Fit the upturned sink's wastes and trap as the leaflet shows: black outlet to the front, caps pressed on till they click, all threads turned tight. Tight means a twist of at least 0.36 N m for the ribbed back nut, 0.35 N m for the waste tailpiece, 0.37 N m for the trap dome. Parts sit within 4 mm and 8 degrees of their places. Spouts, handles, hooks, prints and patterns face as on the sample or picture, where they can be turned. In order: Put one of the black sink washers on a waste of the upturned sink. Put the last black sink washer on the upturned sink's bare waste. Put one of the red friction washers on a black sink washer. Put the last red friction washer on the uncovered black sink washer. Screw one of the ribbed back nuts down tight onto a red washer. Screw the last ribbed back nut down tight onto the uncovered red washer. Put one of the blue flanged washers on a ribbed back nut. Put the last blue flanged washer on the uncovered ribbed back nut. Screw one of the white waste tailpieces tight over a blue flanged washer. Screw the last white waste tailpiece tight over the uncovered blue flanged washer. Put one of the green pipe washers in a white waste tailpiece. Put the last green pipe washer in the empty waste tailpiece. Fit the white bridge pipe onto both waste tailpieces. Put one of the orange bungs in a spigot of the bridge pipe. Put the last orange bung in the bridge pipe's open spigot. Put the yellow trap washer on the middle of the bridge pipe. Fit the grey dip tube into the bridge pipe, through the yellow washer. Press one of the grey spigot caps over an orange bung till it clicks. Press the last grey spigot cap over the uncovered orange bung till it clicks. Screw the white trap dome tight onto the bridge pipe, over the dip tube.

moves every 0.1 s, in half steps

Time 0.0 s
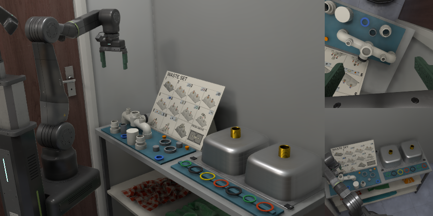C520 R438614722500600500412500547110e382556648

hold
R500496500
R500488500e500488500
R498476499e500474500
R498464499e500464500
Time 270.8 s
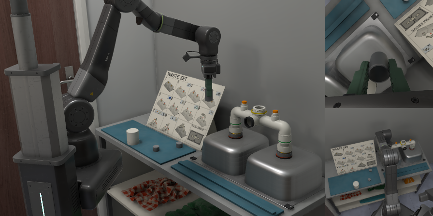C520 R543627644499600500497500600029e463527617

R593468430498492499500
R594470429500492497500
R594472429500492497500
R595476427500492500500
R594484429500494500500
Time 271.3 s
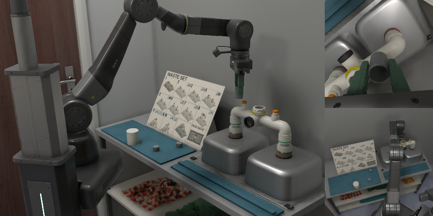C520 R570620624499600500489500599029e479535611

R587498434498494499500
R573508443500494497500
R545522464
R519530485500498500500
R504520495
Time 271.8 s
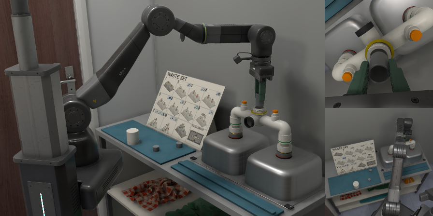C520 R584625614499600500486500599029e493547608

hold
hold
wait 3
R497498500
R496498502
hold
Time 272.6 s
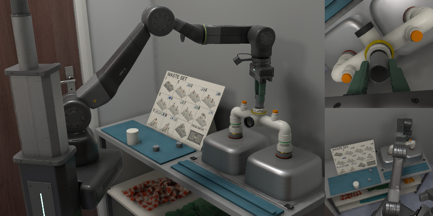C520 R584625614499600500486500599029e493547608

hold
hold
R497506498
R497512498
R498516499
R497516500
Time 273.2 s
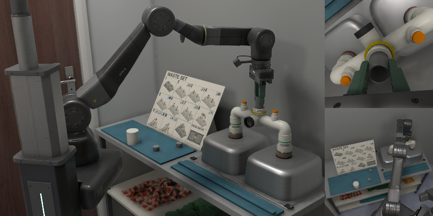C520 R584628614500600500486500599029e494547608

R497516500
R497516500
R497518500
R497518500
R497522500
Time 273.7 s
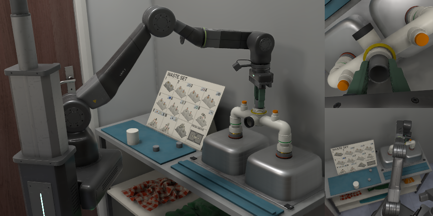C520 R584631614500600500486500599029e494548608

R497528500
R497530500500500500500
R497528500
R497516500
R497504500
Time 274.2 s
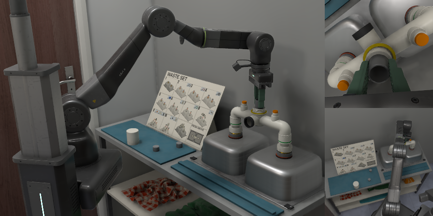C520 R584631614500600500486500599029e494548608

R497502500
hold
hold
R497498500
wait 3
R497498500500500500512
hold
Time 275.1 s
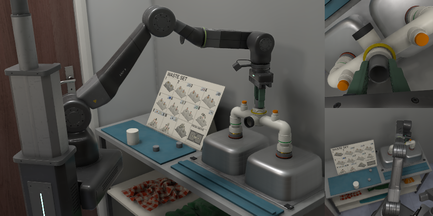C520 R584631614500600500486500599029e494548608

hold
hold
R498490499
R497474498
R494458501
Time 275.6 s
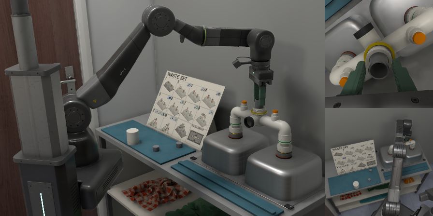C520 R584627614500600500486500599041e493547608

R484448511500498500500
R465458526500496500500
R436488546500496500500
R415516563500494500500
R407536570500494500500
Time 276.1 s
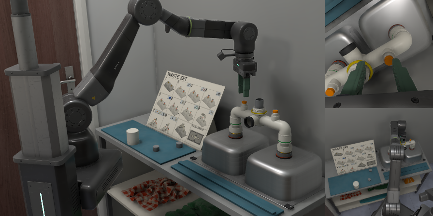C520 R568624626500600500482500598041e482538611

R406548571500494500500
R407554570502492501500
R409558568502492501500
R410560567500492500500
R410562567500492500500
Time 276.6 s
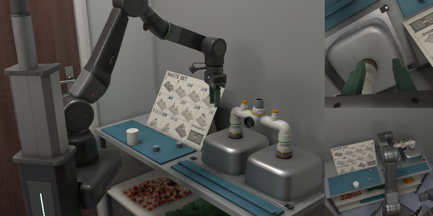C520 R543640645500600500475500597041e470532619

R413564566500492500500
R414568565500492500500
R415574563502492501500
R419578561502492501500
R425584558500494500500
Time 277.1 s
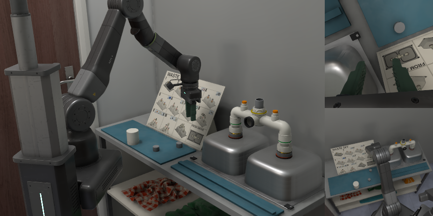C520 R520661663500600499467501595041e465534632

R432590551501494498500
R442596541503494500500
R457592530502494501500
R476572514
R491544505500498500500
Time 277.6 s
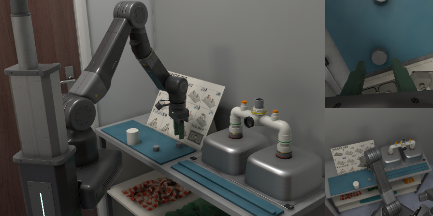C520 R509685672500600499463500593041e467546648

R497518500
hold
R498498499
hold
R498504499
R498520499
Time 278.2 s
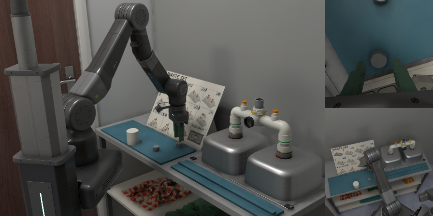C520 R509686672500600499463500593041e468548650

R498532499
R498536499
R498528499
R498514499
R498502499501500498474
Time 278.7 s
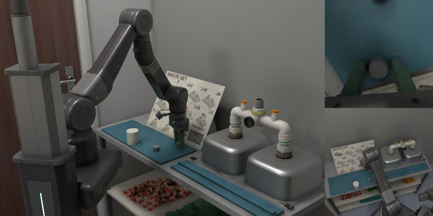C520 R509694672500600499463500593041e471553653

hold
hold
hold
hold
hold
R498490499
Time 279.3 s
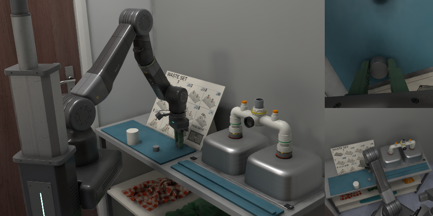C520 R509694672500600500463500593027e471553653

R502470497
R513446490
R532424475
R550410463
R560408456
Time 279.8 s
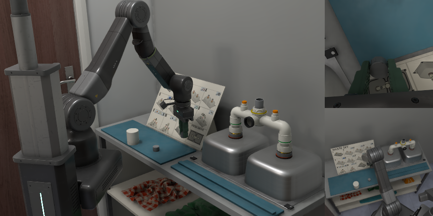C520 R516678667500600500463500593027e469543643

R564410454
R568412452500498500500
R569414450
R569416450
R571418451
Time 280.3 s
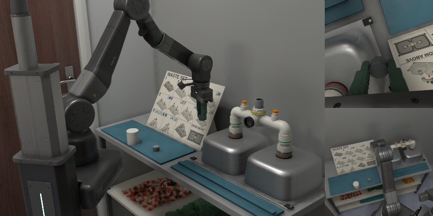C520 R536654654500600501462499592027e470535627

R572418450
R571418449
R572420447
R575424447
R577428446
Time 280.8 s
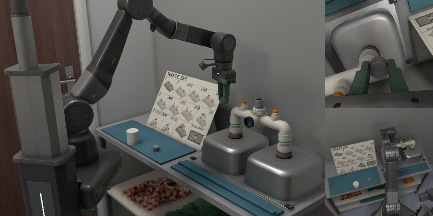C520 R557632640500600500462500592027e475534617

R573442448
R564468454
R550494465
R528518481
R508526493
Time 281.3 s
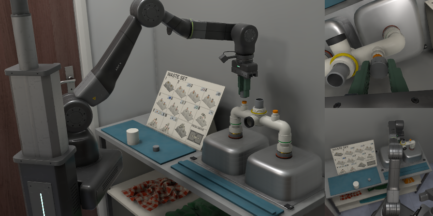C520 R572626629500600500462500592027e485540614

R498514499
hold
hold
R498506499
R498514499
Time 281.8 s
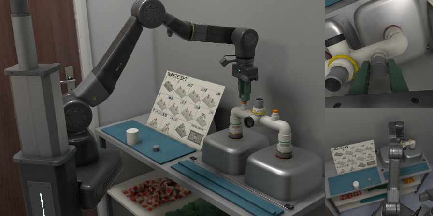C520 R573629629500600500462500592027e485541614

R496516499
R496516499
R497514500
R498516499
R498516499
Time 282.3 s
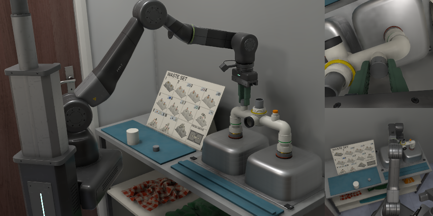C520 R572633629500600500462500592027e486542614

R498516499
R498522499
R497530500
hold
R497528500
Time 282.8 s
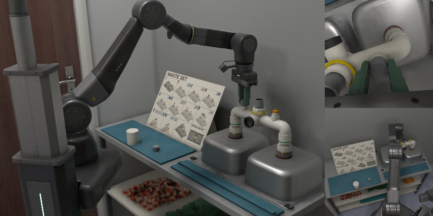C520 R572634629501600501462500592027e487542615

R497516500
R497504500
R497502500
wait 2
R497498500500500500500
hold
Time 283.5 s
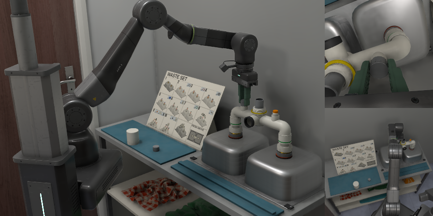C520 R573634629501600500462500592027e486542615

hold
hold
R496498499500500500512
hold
hold
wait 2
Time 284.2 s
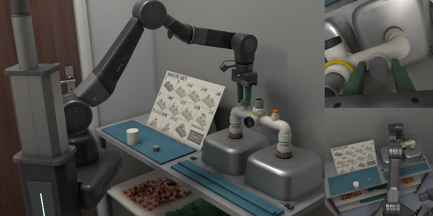C520 R572634629501600500462500592039e486542614

hold
R498492499
R498474499
R490462503
R470460509
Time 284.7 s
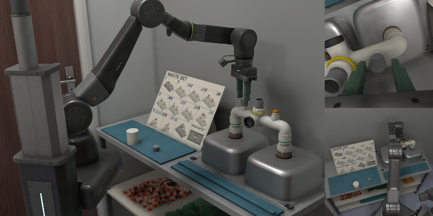C520 R571628629501600500462500592039e485540614

R447474519500500500503
R418500530
R401526539
R394540542
R395550540
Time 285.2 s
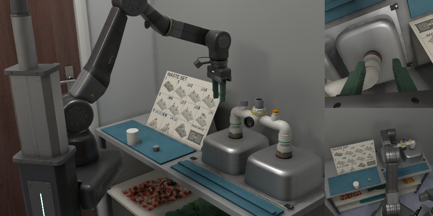C520 R547633639501600500462500592042e470530616

R399554538
R401556539
R401558539
R402560538
R402562538
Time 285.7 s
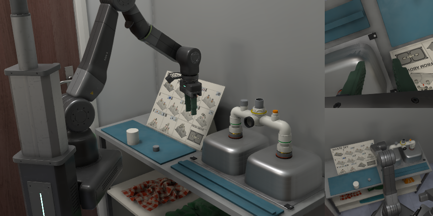C520 R520650650501600500462501592042e459527622

R403564536
R405566535
R406568536
R410572537
R416576533
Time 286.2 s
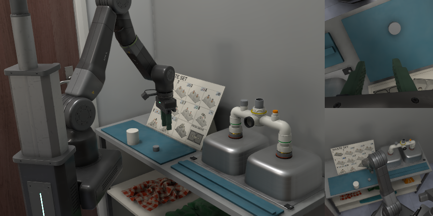C520 R494669661501600500462501592042e454530634

R425580528
R441576520
R466560511
R485538506
R494516501
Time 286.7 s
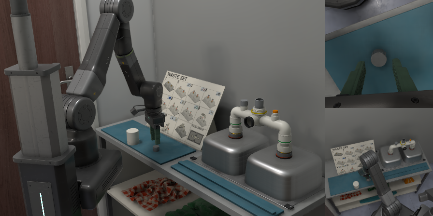C520 R483686665501600500462500592042e454540650

hold
hold
hold
R498500499
R500500497
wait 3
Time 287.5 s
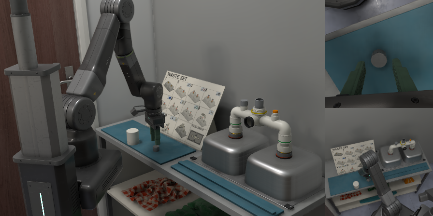C520 R483686665500600500462500592042e455540650

R498516499
R500532500
R500536500
R500530497
R500518497
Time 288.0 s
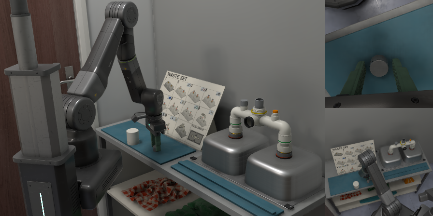C520 R484694665500600500462500592042e458546655

R498506499500500500474
hold
hold
hold
hold
hold
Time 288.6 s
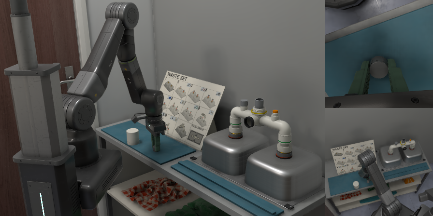C520 R484694665500600500462500592027e458547656

R500496497
R505474494
R516450489
R541430474
R565420459
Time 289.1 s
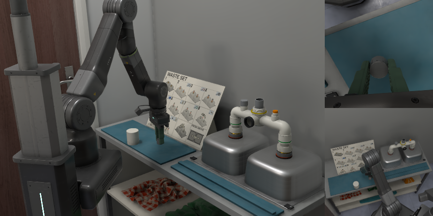C520 R490682661500600500462500592027e458540647

R579416450
R586418448
R587420446
R587422446
R587424446
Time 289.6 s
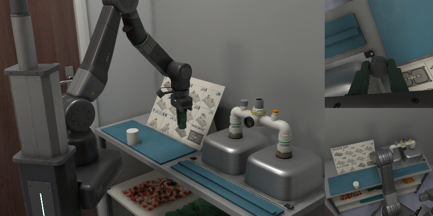C520 R515660646500600500462500592027e461529626

R590424446
R590426446
R590426446
R591426445500500500500
R591428445
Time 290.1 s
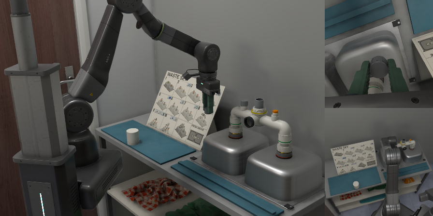C520 R541639631500600501462499592027e466528614

R591430445
R591432445
R593434443
R595438443
R598444442
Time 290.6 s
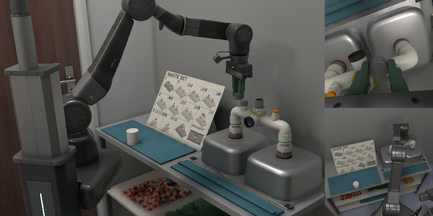C520 R568621615499600500462499592027e478533607

R601452439
R601468439
R595488443
R577522453
R556552467
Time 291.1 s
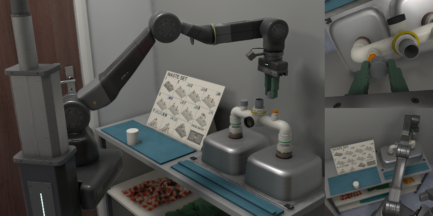C520 R593619600499600500462499592027e499552602

R529558485
R509550495
R498526499
R497508500
R497498500
hold
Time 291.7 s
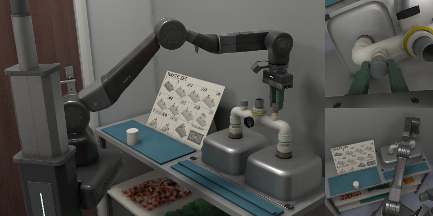C520 R595628599500600500462500592027e503557601

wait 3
R497498500
hold
hold
R497506500
R497514500
R496516499
R496514499
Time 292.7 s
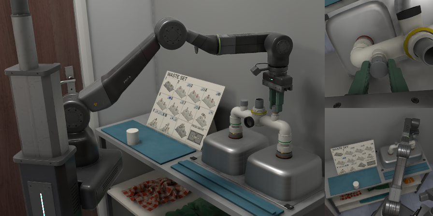C520 R595631599500600500462500592027e503557602

R497514500
R497516500
R497516500
R497518500
R497524500
